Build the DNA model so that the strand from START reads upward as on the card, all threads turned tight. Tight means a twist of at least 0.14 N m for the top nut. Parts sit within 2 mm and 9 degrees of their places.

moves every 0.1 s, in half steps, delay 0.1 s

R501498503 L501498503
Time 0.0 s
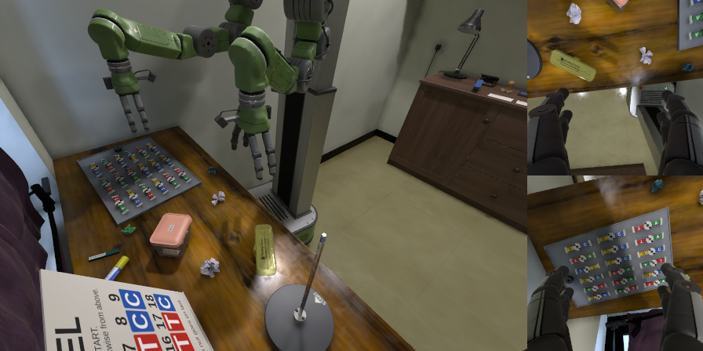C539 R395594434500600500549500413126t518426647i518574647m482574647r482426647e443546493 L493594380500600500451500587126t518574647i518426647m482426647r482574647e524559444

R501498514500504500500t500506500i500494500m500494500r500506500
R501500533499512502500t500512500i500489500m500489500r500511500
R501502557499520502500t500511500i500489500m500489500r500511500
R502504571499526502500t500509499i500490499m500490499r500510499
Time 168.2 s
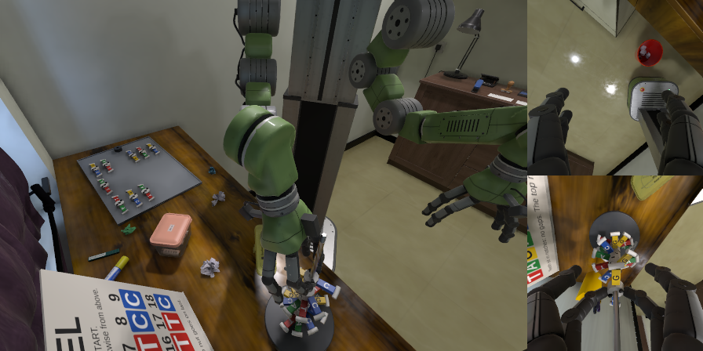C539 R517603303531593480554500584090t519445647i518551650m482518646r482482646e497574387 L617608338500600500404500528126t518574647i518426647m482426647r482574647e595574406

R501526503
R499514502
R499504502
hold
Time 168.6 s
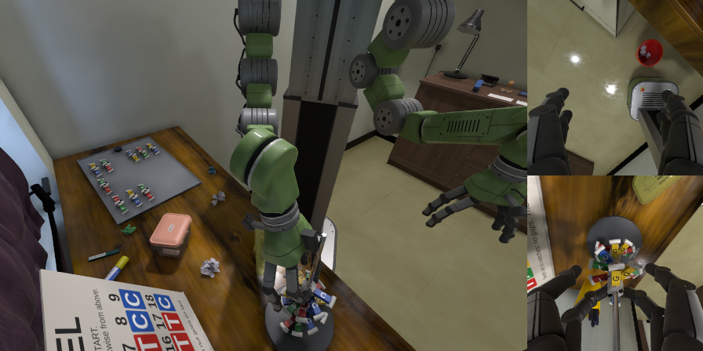C539 R518610303530594481554500584090t519445647i518551650m482518646r482482646e497575388 L617608338500600500404500528126t518574647i518426647m482426647r482574647e595574406

hold
hold
Rt500497500i500513497m500508500r500492500
Rm500507499r500493499
hold
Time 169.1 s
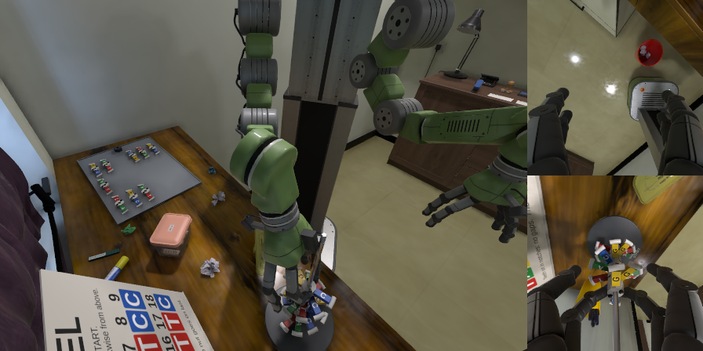C539 R518610303530594481554500584093t519444647i518554649m482519645r482482646e497576388 L617608338500600500404500528126t518574647i518426647m482426647r482574647e595574406

Rm500508500r500492500
Rm500504501r500496501
R498498503m500501502r500499502
Rr500501501
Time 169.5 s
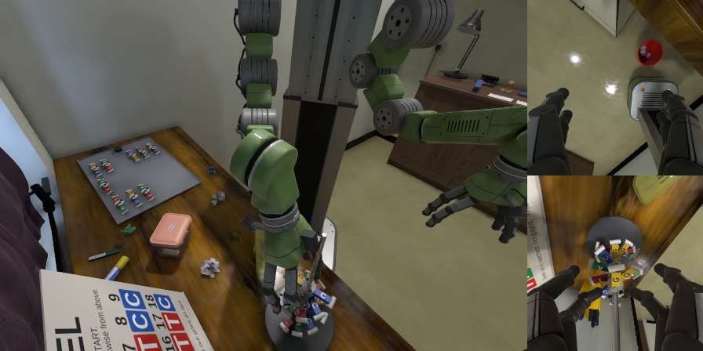C539 R518610303529594481554500584106t519442647i518564647m482528646r482473646e497576388 L617608338500600500404500528126t518574647i518426647m482426647r482574647e595574406

hold
hold
R499486502t500510500i500497500m500498500r500502500
R498472503501500503500t500515500i500492500m500497500r500503500
R490458508502500504500t500518500i500488500m500497500r500503500
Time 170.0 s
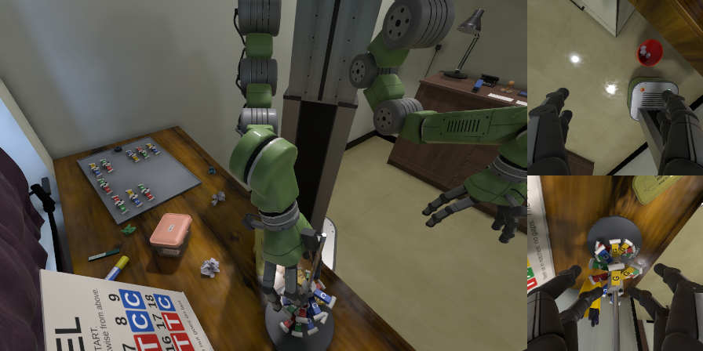C539 R517608303529594481554500584098t519448647i518562647m482526647r482474646e497575388 L617608338500600500404500528126t518574647i518426647m482426647r482574647e595574406

R485454514504500505500t500513500i500488500
R472458523504500505500t500512500i500488500
R460466532504502505500t500512500i500488500
R447474543504502505500t500512500i500488500
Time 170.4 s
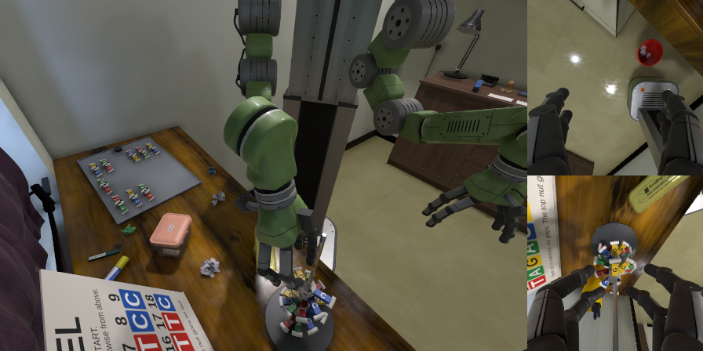C539 R514601305526595483554500584069t519464647i518549647m482523647r482477646e496572387 L618609338500600500404500528126t518574647i518426647m482426647r482574647e595574406

R439480552504502505500t500505500i500488500
R429488560504504505500t500505500i500488500
R422496568506504506500i500488500
R415502572506504506500i500488500
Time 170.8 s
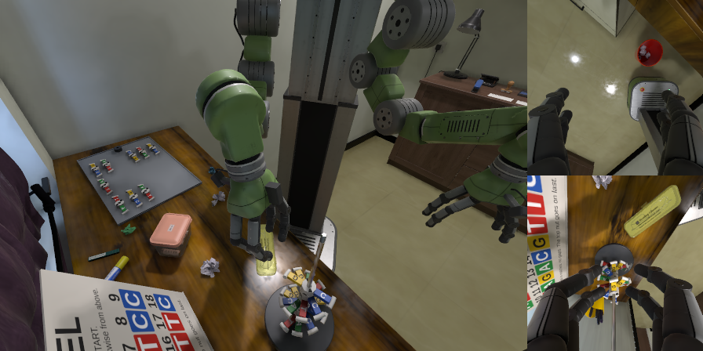C539 R500596317522596484556500583042t519476647i518533647m482523647r482477646e492572393 L617609338500600500404500528126t518574647i518426647m482426647r482574647e595574406

R410508577506504506500t500506498i500493498m500491498r500509498
R405514581508504507500t499500500i500499500m500499500r500500501
R403518584508506507500t500501500i500497500m500498500r500501500
R401522588506506506500t500497501i500498501m500504501r500496501
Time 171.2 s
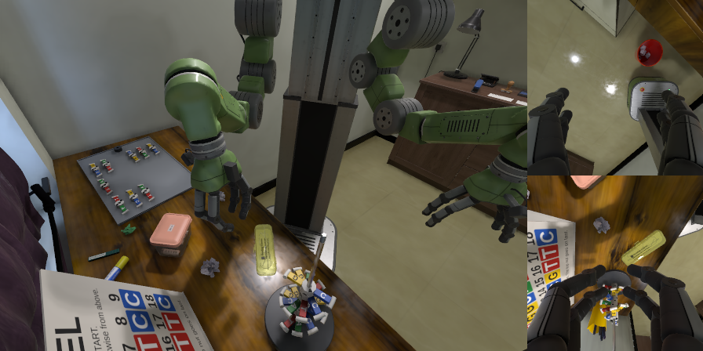C539 R480598333518598487559500581030t518479646i518525646m482519646r482480646e487572406 L617608338500600500404500528126t518574647i518426647m482426647r482574647e595574406

R398526588505506508500
R398532588507506509500
R398536588508506507500
R401540588507506504500
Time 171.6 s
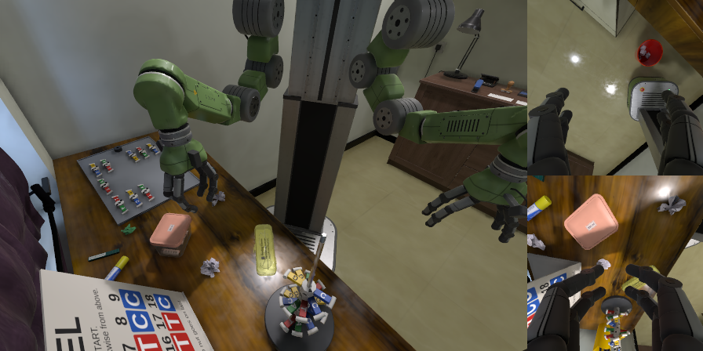C539 R461603349513598488562501578030t519477647i518523647m482522647r482478647e483573419 L617608338500600500404500528126t518574647i518426647m482426647r482574647e595574406

R401542588506506506500
R402548586506506506500
R405550585504506505500
R408554583504508505500
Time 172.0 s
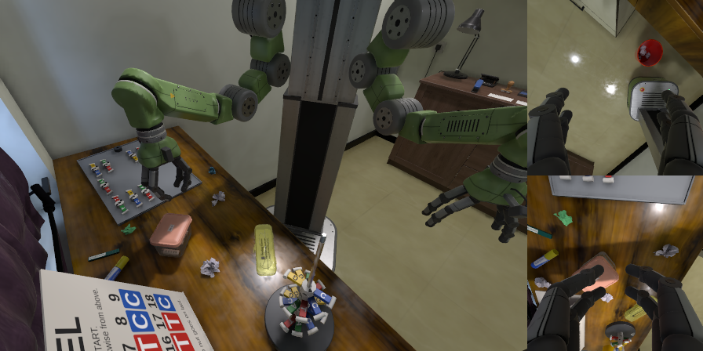C539 R438613368510599492566500575030t519477647i518523647m482522647r482477647e480576427 L617608338500600500404500528126t518574647i518426647m482426647r482574647e595574406

R410554581504506505500
R414550577504506505500
R419546573504506505500
R424540569504504505500
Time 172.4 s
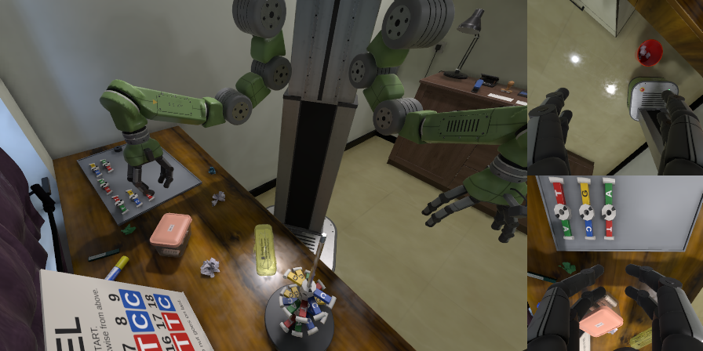C539 R421623383508599493569500572030t519477647i518523647m482522647r482477647e476580431 L617608338500600500404500528126t518574647i518426647m482426647r482574647e595574406

R430536563504504505500
R438530556503504507500
R447526550503504507500
R457520540
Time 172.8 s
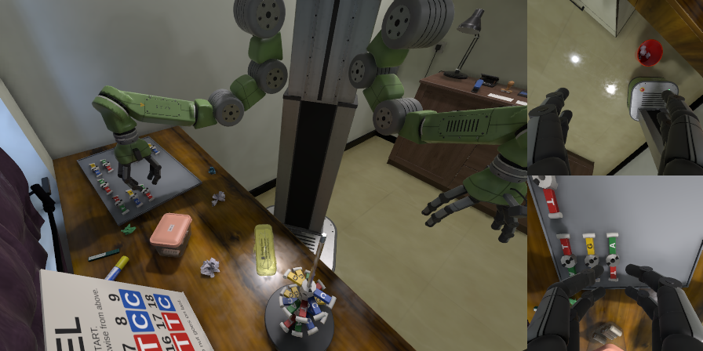C539 R405631397505600495572500570030t519477647i518523647m482522647r482477647e470582433 L617608338500600500404500528126t518574647i518426647m482426647r482574647e595574406

R471514529
R484510516501502503500
R496510507
Re503458502
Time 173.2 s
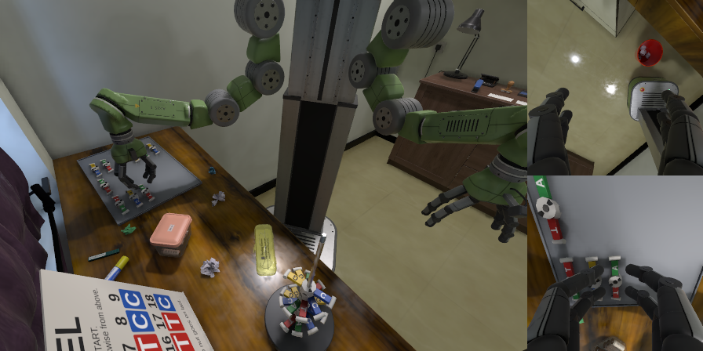C539 R399634401504600496573500569030t519477647i518523647m482522647r482477647e467583433 L617608338500600500404500528126t518574647i518426647m482426647r482574647e595574406

hold
Re502454501
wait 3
R503500499
Re502454501
R503498499
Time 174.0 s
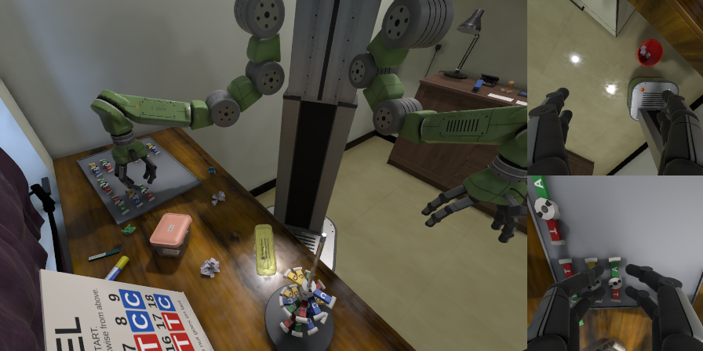C539 R399635401503600496573500568030t519477647i518523647m482522647r482477647e467583434 L617608338500600500404500528126t518574647i518426647m482426647r482574647e595574406

hold
hold
hold
R507500500502500501500
R514504497
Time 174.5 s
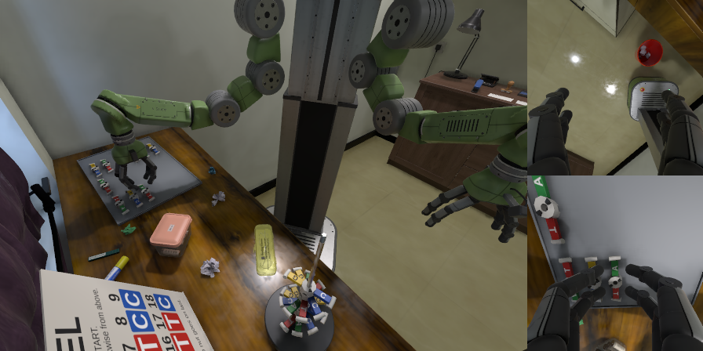C539 R399635401503600496573500568030t519477647i518523647m482522647r482477647e467583434 L617608338500600500404500528126t518574647i518426647m482426647r482574647e595574406

R522506494503498502500
R526508495504498505500
R522506494504498505500
R514504497503500502500
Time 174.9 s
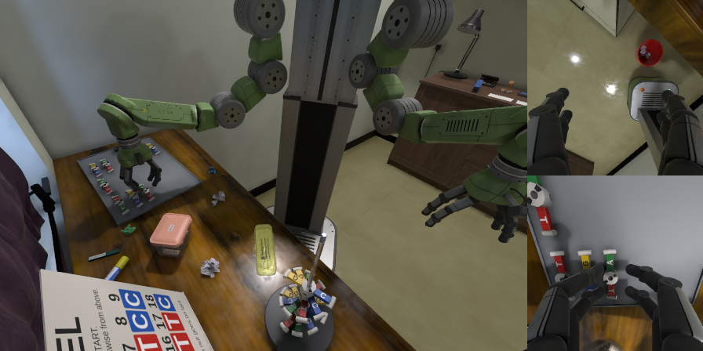C539 R404636400501600499572500569030t519477647i518523647m482522647r482477647e471585434 L617608338500600500404500528126t518574647i518426647m482426647r482574647e595574406

R505506499
R502514501500500500500
R502516501
R502516501
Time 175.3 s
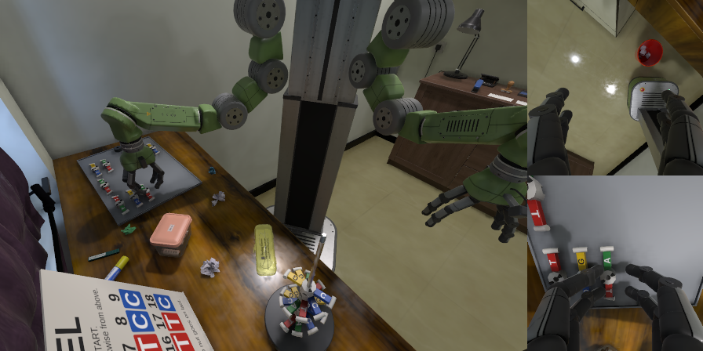C539 R405639399500600500572500569030t519477647i518523647m482522647r482477647e473586434 L617608338500600500404500528126t518574647i518426647m482426647r482574647e595574406

R502510504
R504504505
R508500507
R510498511
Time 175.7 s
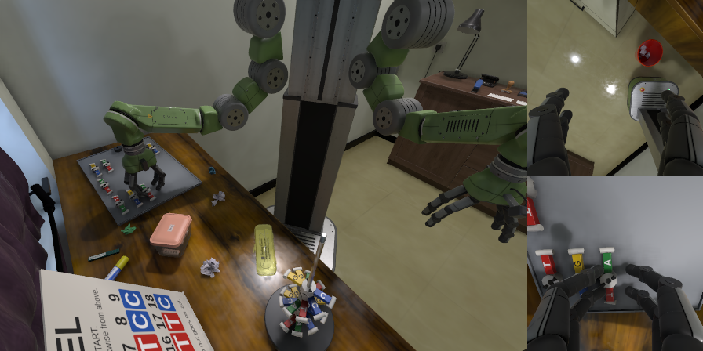C539 R405641400500600500572500569030t519477647i518523647m482522647r482477647e473587434 L617608338500600500404500528126t518574647i518426647m482426647r482574647e595574406

R512498512
R508496510
R504486505
R498476503
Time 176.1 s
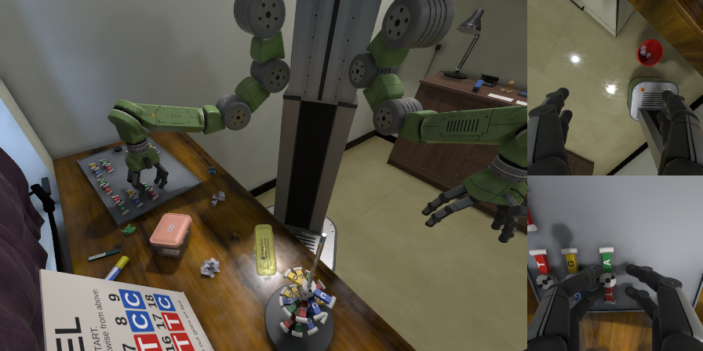C539 R407640402500600500572500569030t519477647i518523647m482522647r482477647e476587436 L617608338500600500404500528126t518574647i518426647m482426647r482574647e595574406

R481472508496500495500
R466476510492500493500
R472482509494500494500
hold
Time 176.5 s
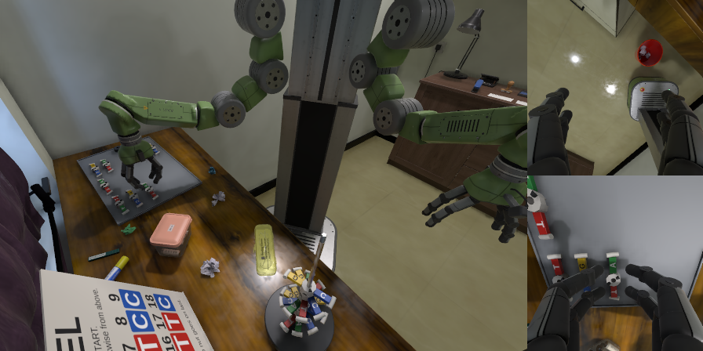C539 R402635403503600497572500569030t519477647i518523647m482522647r482477647e471584435 L617608338500600500404500528126t518574647i518426647m482426647r482574647e595574406

hold
hold
hold
hold
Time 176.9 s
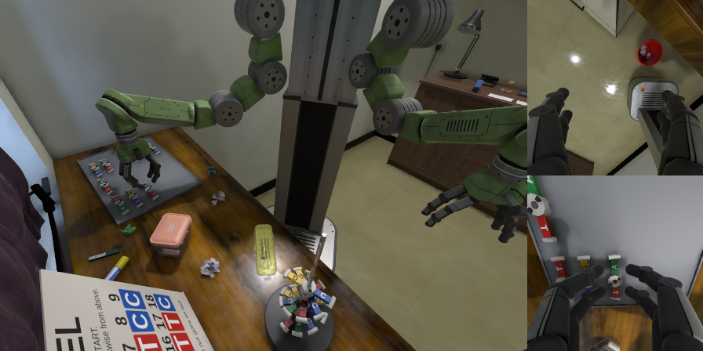C539 R402635403504600496572500569030t519477647i518523647m482522647r482477647e470584435 L617608338500600500404500528126t518574647i518426647m482426647r482574647e595574406

R502508501
R502518501500498500500
R500526500
R500528500
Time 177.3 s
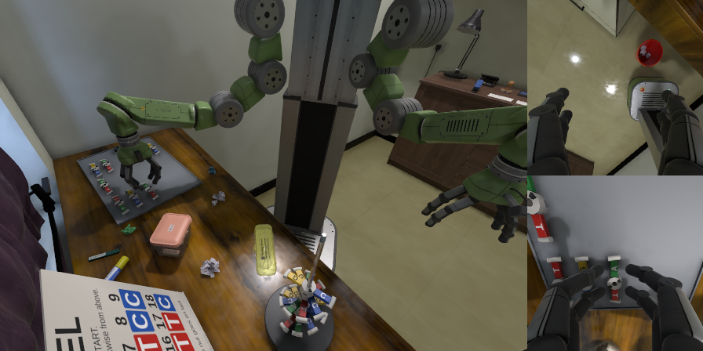C539 R402637403504600497572499570030t519477647i518523647m482522647r482477647e470584435 L617608338500600500404500528126t518574647i518426647m482426647r482574647e595574406

R501524503
R501518503
R502508501
hold
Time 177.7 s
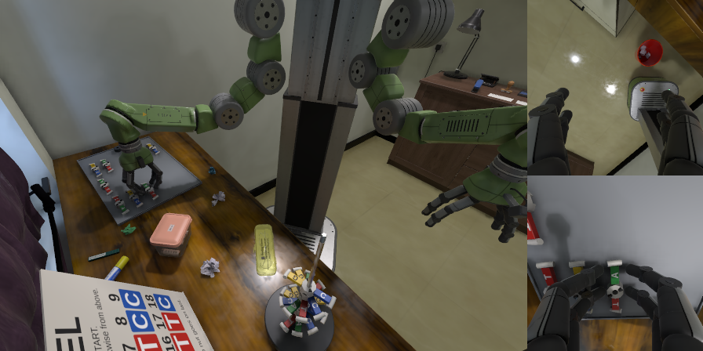C539 R402642403504600497572500570030t519477647i518523647m482522647r482477647e470586435 L617608338500600500404500528126t518574647i518426647m482426647r482574647e595574406

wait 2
Rt500505500i500495500m500495500r500505500
hold
Rt500505500i500495500m500495500r500505500
Rt500505500i500495500m500498500r500502500
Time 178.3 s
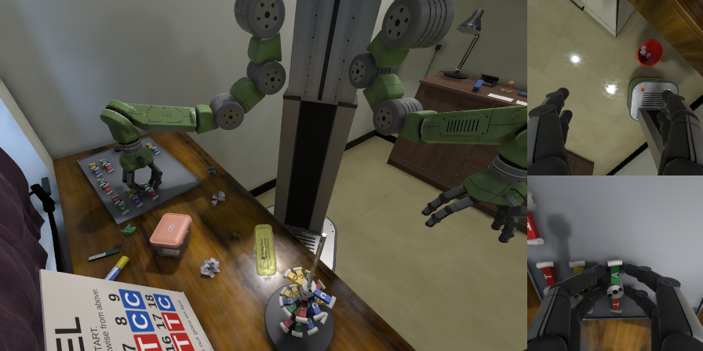C539 R402642403504600497572500570026t519479647i518521647m482520647r482479647e470586435 L617608338500600500404500528126t518574647i518426647m482426647r482574647e595574406

Rt500505500i500495500m500500499r500500499
Rt500505500i500495500
Rt500505500i500495500
R501502503500498500500t500505500i500495500
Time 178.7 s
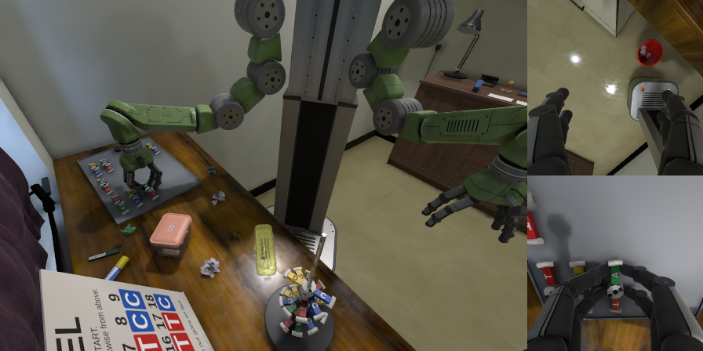C539 R402642403504600497571500570013t519486647i518514647m482520646r482480646e470586435 L617608338500600500404500528126t518574647i518426647m482426647r482574647e595574406

Rt500501499i500499499
R502502504t500509495i500485493m500486495r500514495
R502498504t500518490i500473485m500473488r500528488
R501488503t500525487i500465479m500466482r500535482
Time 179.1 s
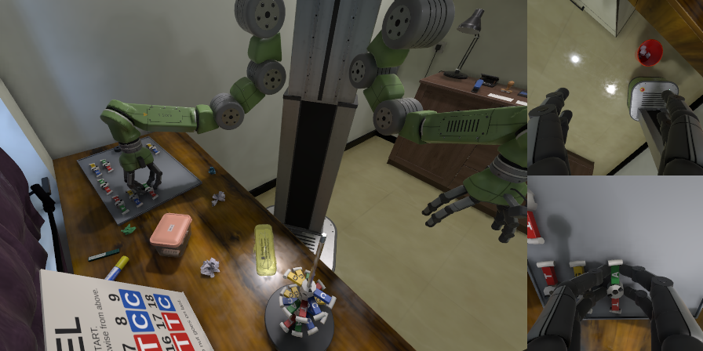C539 R402642403503600497571500571010t519487647i518513647m482519646r482480646e470586435 L617608338500600500404500528126t518574647i518426647m482426647r482574647e595574406

R500476500t500523487
R501464498t500520489i500470483m500470485r500530485
R510454487498498499500t500515493i500476488m500476490r500523490
R518450474500496500500
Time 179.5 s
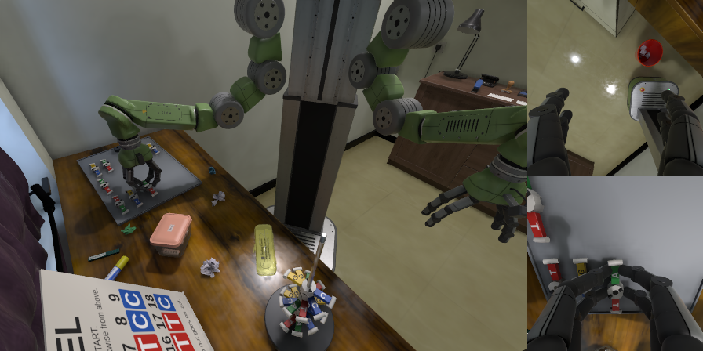C539 R402638403503600497571500571005t519490645i518511645m482517645r482483645e470585435 L617608338500600500404500528126t518574647i518426647m482426647r482574647e595574406

R528446456500492500500t500517492i500474487m500475489r500525489
R536442444500490500500t500519490i500471484m500471486r500529486
R542438434500490500500t500522488i500468481m500468483r500532483
R547434426501488498500t500523487i500467480m500466482r500533482
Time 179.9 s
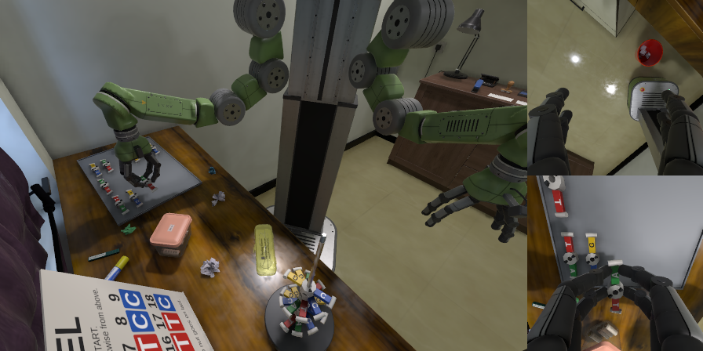C539 R407627394503600497567500574006t519489646i518511646m482517645r482483645e471581432 L617608338500600500404500528126t518574647i518426647m482426647r482574647e595574406

R554432418499486497500
R560432412498484499500m500467482
R563432407500482500500
R565430406501482498500
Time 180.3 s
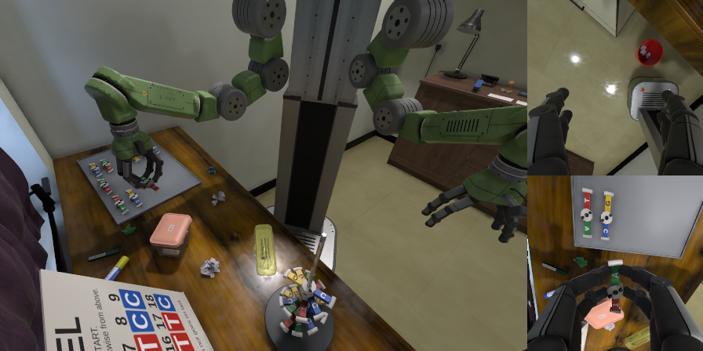C539 R419613377503600497560500580005t519490645i518511645m482517645r482483645e473574426 L617608338500600500404500528126t518574647i518426647m482426647r482574647e595574406

R568430406499482497500t500520490i500470483m500470485r500530485
R569432404498480499500t500515493i500476488m500476490r500524490
R571434405498480499500
R573436406498480499500t500518491i500473485m500473487r500527487
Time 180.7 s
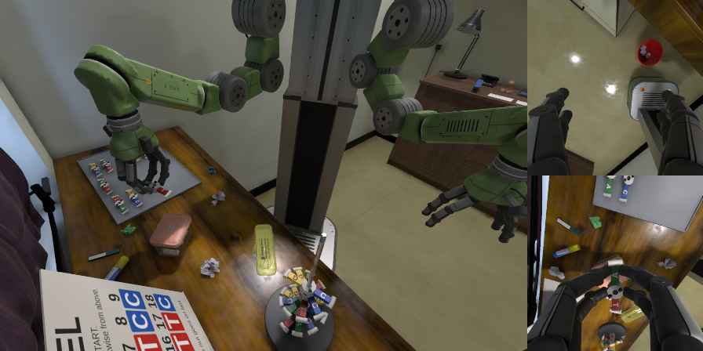C539 R433598356504600498548500588006t519489646i518511646m482517645r482483645e474562416 L617608338500600500404500528126t518574647i518426647m482426647r482574647e595574406

R576436408497478498500t500521489i500470483m500470484r500531484
R580436410497478498500t500523487i500467480m500467481r500534481
R583438412498478499500m500467482
R585440413498480499500
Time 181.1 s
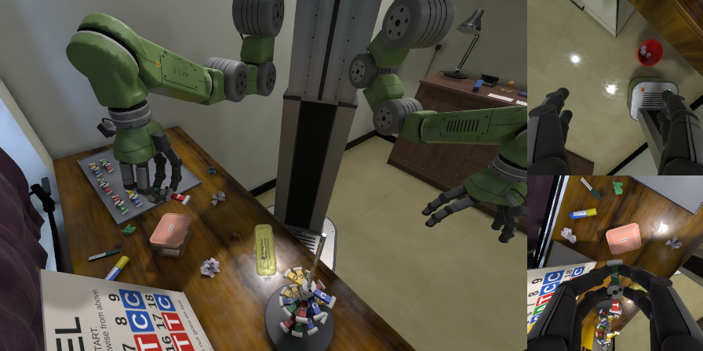C539 R449585336505600499533500594005t519489646i518511645m482517645r482483646e476550403 L617608338500600500404500528126t518574647i518426647m482426647r482574647e595574406

R589442418497480498500
R592444420497480498500
R595448427498480499500
R598452433498482499500
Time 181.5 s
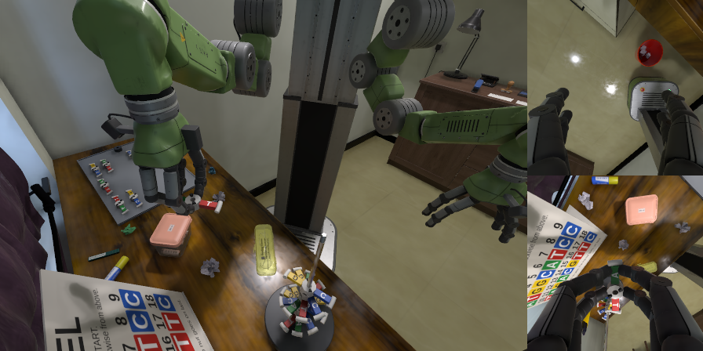C539 R466574320506600499520499598005t519490645i518511645m482517645r482483645e482538389 L617608338500600500404500528126t518574647i518426647m482426647r482574647e595574406

R601458444497484498500
R599464455497484498500
R598474465497486501500
R597486474497488501500
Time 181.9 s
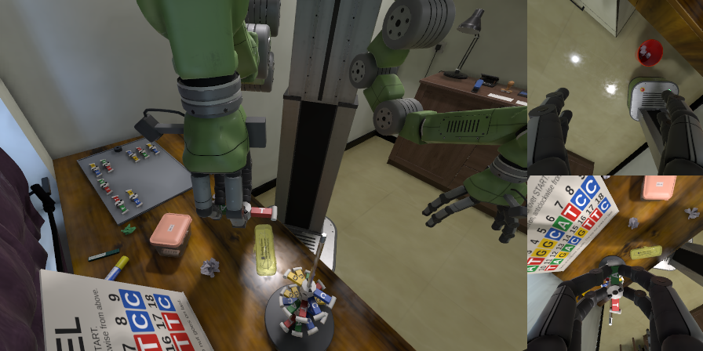C539 R490564306506600501506499600005t519490645i518511645m482517645r482483645e491529378 L617608338500600500404500528126t518574647i518426647m482426647r482574647e594574406

R592498483497490501500
R582508488498492499500
R567512493498492499500t500520490i500470483m500470485r500531484
R550512498t500516492i500475487m500475488r500526488
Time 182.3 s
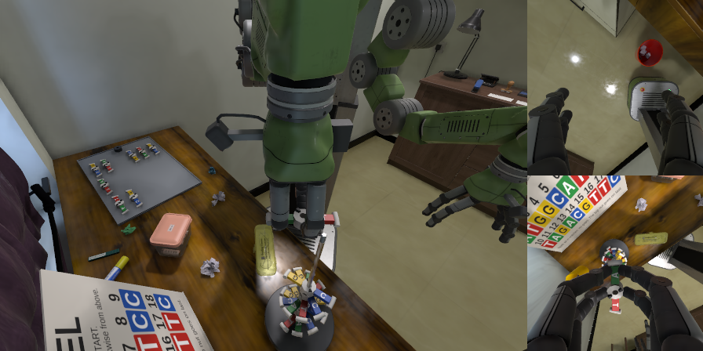C539 R510563301505600501498499600005t519490645i518511645m482517645r482483645e501528373 L618609338500600500404500528126t518574647i518426647m482426647r482574647e595574406

R528510500498498499500t500515493i500477489m500477490r500524489
R508508502
hold
R497500505i500476488m500476489
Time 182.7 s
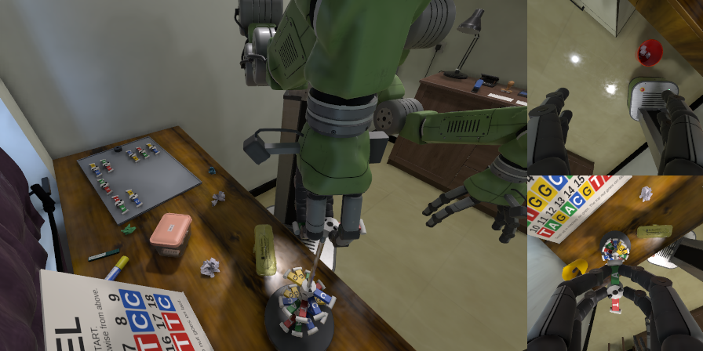C539 R517566300505600500496500600006t518489646i518511646m482517645r482483646e505530372 L618609338500600500404500528126t518574647i518426647m482426647r482574647e594574406

hold
hold
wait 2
R497500505
hold
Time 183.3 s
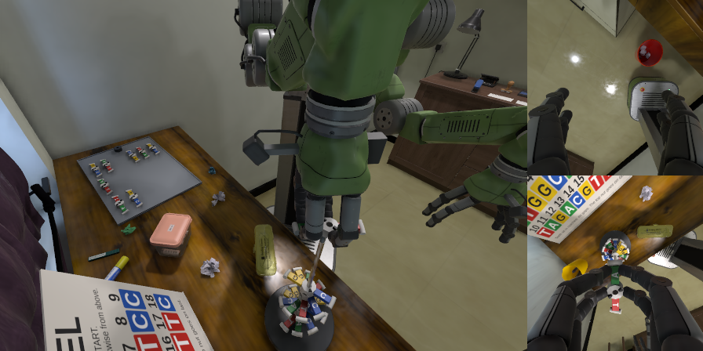C539 R517566300506600500496500600006t518489646i518511646m482517645r482483646e505531372 L618609338500600500404500528126t518574647i518426647m482426647r482574647e595574406

hold
R498498503
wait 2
R497502505500502500500
R495504504500504500500
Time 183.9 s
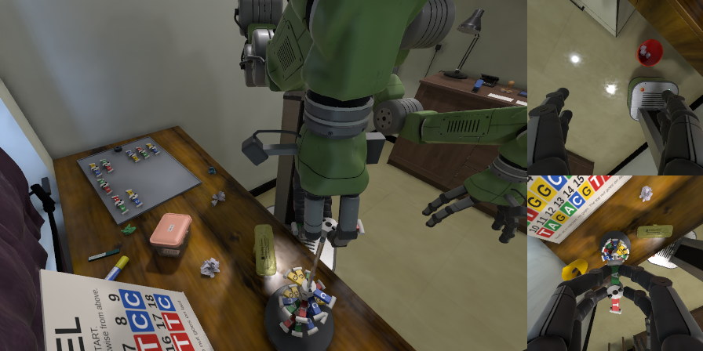C539 R517566300506600500496500600006t518489646i518511646m482517645r482483646e505531372 L617609338500600500404500528126t518574647i518426647m482426647r482574647e595574406

R495508504
R498510503
R500514504
R500514504
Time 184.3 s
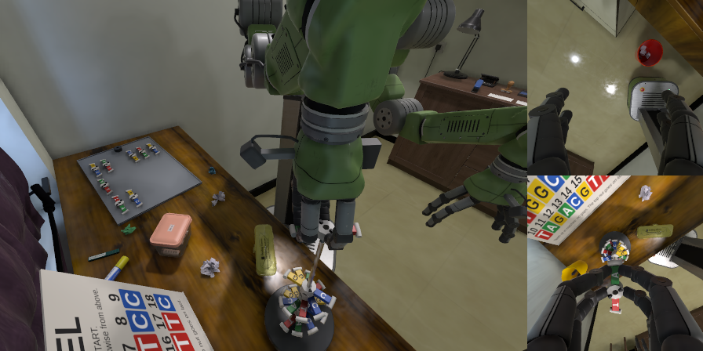C539 R517568301506600500497500600006t518489646i518511646m482517645r482483646e504533372 L617608338500600500404500528126t518574647i518426647m482426647r482574647e595574406

R498510503
hold
hold
hold
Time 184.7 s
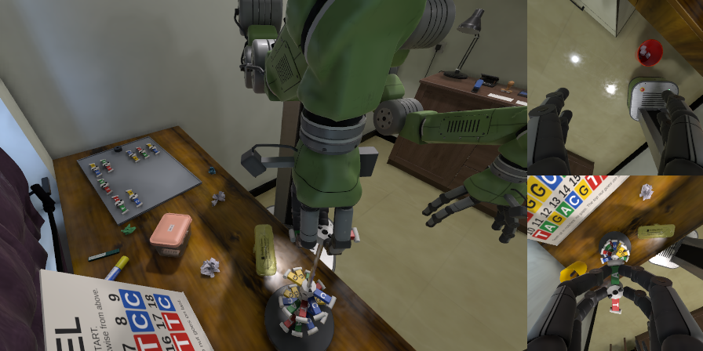C539 R517570301505600500497500600006t518489646i518511646m482517645r482483646e504535373 L617609338500600500404500528126t518574647i518426647m482426647r482574647e595574406

Rt500486500i500507499m500481492r500519492
Rt500480503i500511502
Rt500477504i500514504
Rt500477502i500514503
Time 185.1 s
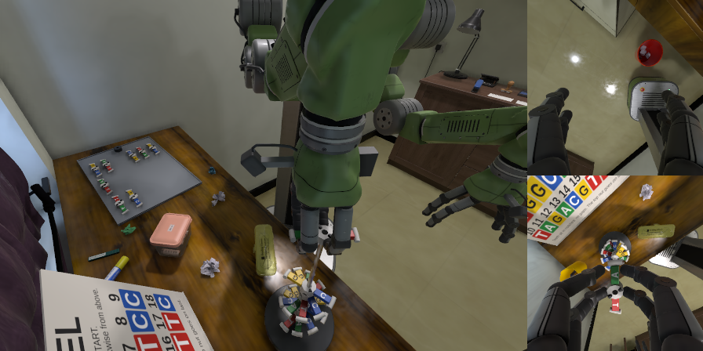C539 R517570301505600500497500600027t518474648i518518646m482517646r482482646e504535373 L617609338500600500404500528126t518574647i518426647m482426647r482574647e595574406

Rt500477500i500515502r500520492
Rt500481498i500515502m500485494r500515494
Rt500488498i500515501
Ri500515500
